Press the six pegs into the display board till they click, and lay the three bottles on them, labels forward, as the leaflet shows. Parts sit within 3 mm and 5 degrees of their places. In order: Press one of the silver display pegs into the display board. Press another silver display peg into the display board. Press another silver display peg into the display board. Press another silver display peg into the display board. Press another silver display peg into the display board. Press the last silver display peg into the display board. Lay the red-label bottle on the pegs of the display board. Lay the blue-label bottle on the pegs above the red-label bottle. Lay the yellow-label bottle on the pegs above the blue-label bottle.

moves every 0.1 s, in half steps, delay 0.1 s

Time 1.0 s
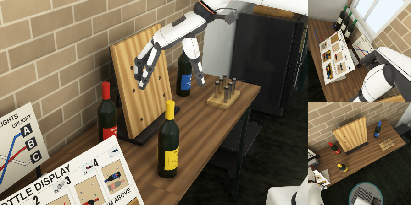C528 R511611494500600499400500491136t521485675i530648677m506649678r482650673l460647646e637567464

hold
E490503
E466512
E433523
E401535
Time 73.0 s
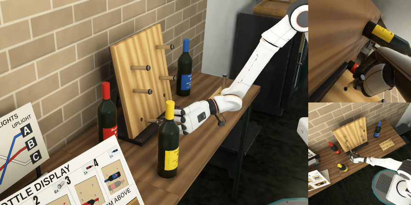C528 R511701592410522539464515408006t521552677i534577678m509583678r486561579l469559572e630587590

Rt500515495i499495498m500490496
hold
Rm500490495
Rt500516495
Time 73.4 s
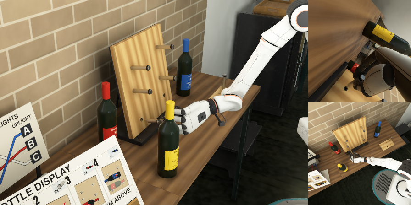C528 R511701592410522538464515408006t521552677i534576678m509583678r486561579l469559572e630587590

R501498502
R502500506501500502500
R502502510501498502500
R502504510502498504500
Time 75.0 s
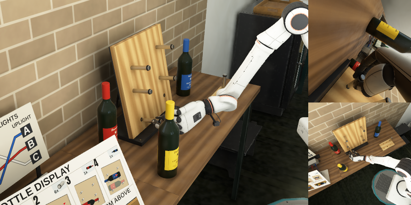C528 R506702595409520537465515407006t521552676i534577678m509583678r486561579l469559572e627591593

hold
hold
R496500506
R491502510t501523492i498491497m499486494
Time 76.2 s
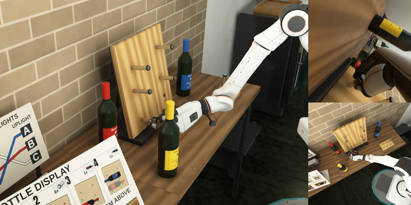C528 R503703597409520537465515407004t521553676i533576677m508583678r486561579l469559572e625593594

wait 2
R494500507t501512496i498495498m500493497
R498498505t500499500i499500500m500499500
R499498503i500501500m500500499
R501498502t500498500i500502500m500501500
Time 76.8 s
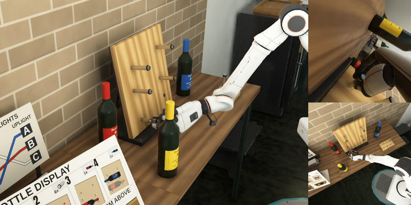C528 R503703597409520537465515407006t521552676i534576677m508584678r486561579l469559572e625593594

R503496501t500498500i500503500m500502499
R506496499t500498500i500504500m500502500
R524492490t500491500i501512500m500508499r500498505l501498503
R547486478t500489500i500519500m500513499l501496505
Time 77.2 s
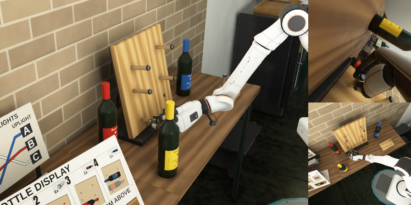C528 R505702596409520537465515407015t521549676i534581677m508588678r486561580l469559573e626591593

R564480471500502500500i500515501m501510500r500497510l501497508
R570476475497508499500i499506501m501503501r500499506l500499505
R564474501493520494500m501497501r500500505l501500503
R554472534487530490500r500500503l501500502
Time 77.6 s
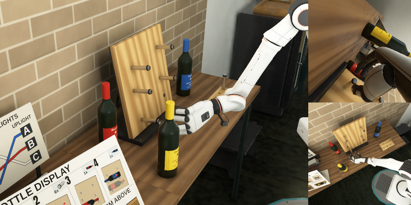C528 R518699592411522541461514409035t521540676i534595678m509597678r486558589l469556580e636583589

R548470562484540487500r500500503l501500502
R548468582481550486500r500500503l500500503
R553466593477554486500r500499502
R557468597477554486500r500499502l500500502
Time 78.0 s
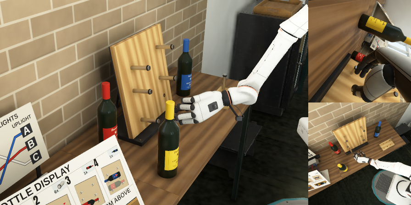C528 R529693608430536562436507424034t521539676i533594678m509594678r486558592l469556583e650574587

R559468603475554487500l501500501
R560470605472550486500
R561472607470546487500
R562472608471544488500
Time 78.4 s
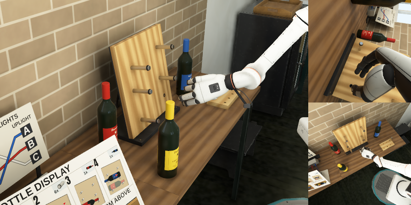C528 R545687634464559573411502455034t521539676i533594678m509594678r486557594l470556584e664569588

R562472608469540489500
R562472608468538492500
R565474611466538493500
R568478612465534493500
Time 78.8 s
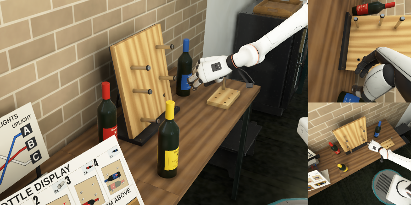C528 R560683656488577562402500481034t521539676i533594678m509594678r486557594l470556584e673567589

R571480615463534496500
R576484617464534498500
R581488618463532501500
R582490615462532503500
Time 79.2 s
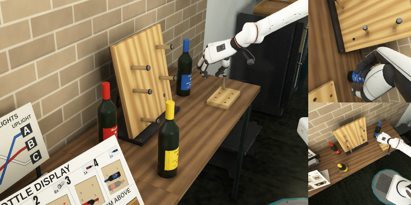C528 R576679679501592539400499504034t521539676i533594678m509594678r486557594l470556584e673568595

R582492615462530508500
R578498610464528513500
R571512600466526517500
R558524580473522518500
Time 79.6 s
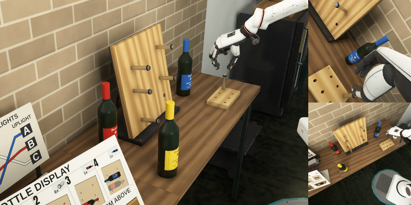C528 R592680701497599510404494526034t521539676i533594678m509594678r486557594l470556584e672572610

R538532549486514513500
R518530523496508506500
R504520505
R502510499500500500500
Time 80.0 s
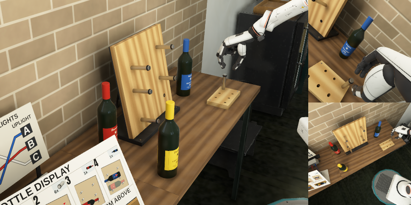C528 R597686708491600503406490533034t521539676i533594678m509594678r486557594l470556584e672575617

R501504497
hold
hold
hold
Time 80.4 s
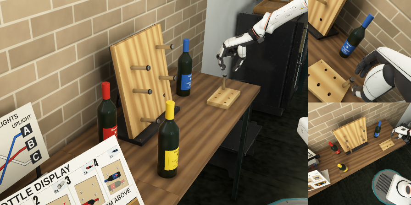C528 R597687707491600503406490533034t521539676i533594678m509594678r486557594l470556584e672575618

hold
hold
R500498496
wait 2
R499496498
hold
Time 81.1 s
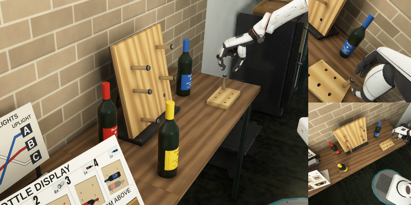C528 R597687707491600503406490533034t521539676i533594678m509594678r486557594l470556584e672575617

R499500498
R490516498
R481532495502502499500t500501501i500496500m500497500
R481544497t500503501i500494500m500494500
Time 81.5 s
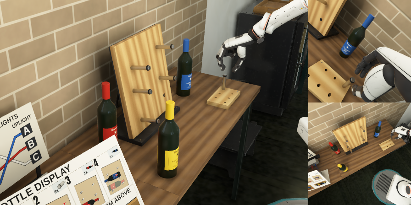C528 R595689707491600503406490533034t521539676i533594678m509594678r486557594l470556584e670576619

R489548496t500504501i500494500
R495542498t500506500i500494500m500494500
R499534498t500506500i500494500m500494500
R501518497t500506500i500494500m500494500
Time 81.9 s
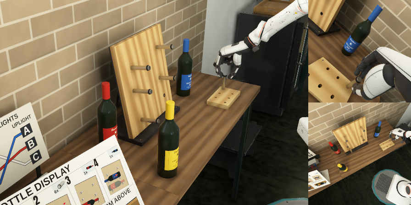C528 R593699707491600503406491534021t521544677i533587678m509587678r486557594l470556584e667579623

Rt500506500i500494500m500494500
Rt500506500i500494500m500494500
Rt500501499i500494499m500499499
Rt500501499i500493499
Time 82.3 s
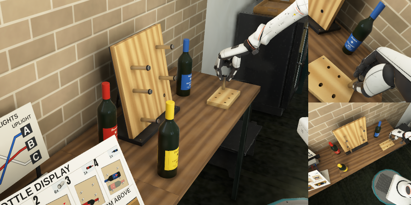C528 R593700707491600504406490534010t521549678i534579679m509582679r486557594l470556584e667579623

R499500498t500508498i500498499m499495498
Rt501516496i499496499m499492498r500500496l500500497
Rt502519495i498496498m499491497l501500496
Ri498494498r500500496
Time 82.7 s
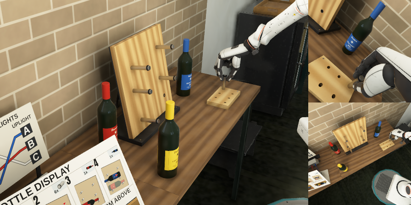C528 R593701707491600504406490534007t521551677i534577678m509581679r486557591l470556582e667579624

Rm500491496r500500496l501501496
Rr500500496
Rr500501496l501501497
R501494497t501516495r500501496l500501497
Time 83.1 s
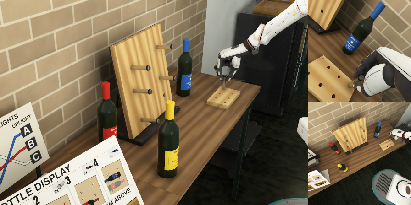C528 R593701707491600504406490534007t522551677i533577678m509581679r486557586l470557578e667579623

R501474497
R501450497r500501496l500501497
R496432491503496497500t501518494i499493497m499490496r499501496l500501497
R488428481509492490500t501517495
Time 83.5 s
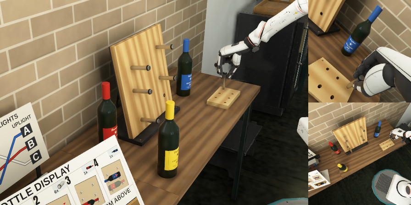C528 R592692706492600505406491532007t522551677i534577678m509581679r486558582l470558574e669576619

R475442467519488479500t501518494i498492497m499489495r499502498l500501498
R465462454529482472500t501520493i498492497m499488495l500501499
R455478441537476473500t501521493r500502499
R452488434543472477500r500502499
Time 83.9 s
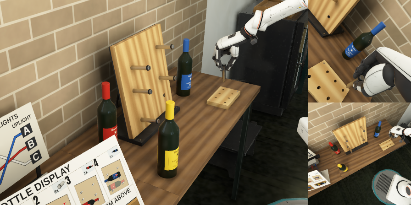C528 R588683700506598521402501522006t522552677i534577678m509581679r485560580l469559572e669571607

R450498428546468485500i498492497m500488494
R451506425544468490500t500514496i498494498m500490496
R466508445531476496500t500516494m500489495
R482504468515486500500t501519494i498493497
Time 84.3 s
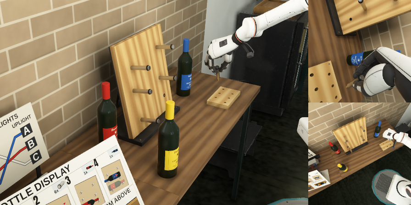C528 R577683686507583555400508500006t522551677i534577678m509581679r486561579l469559572e670569597

R489502481509492501500t501521493i498492497m499488494
R488502481508492499500
R488502481508492499500
R489502481509492501500
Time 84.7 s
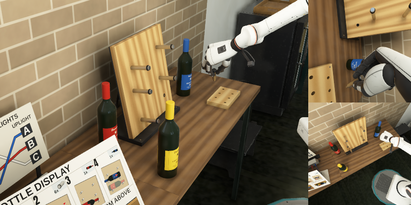C528 R574684683503579561401509494005t522552677i534576678m508581679r486561579l469559572e670569596

R489502479509490501500
R487500480509490501500
R486504478511490500500
R481508465520484500500
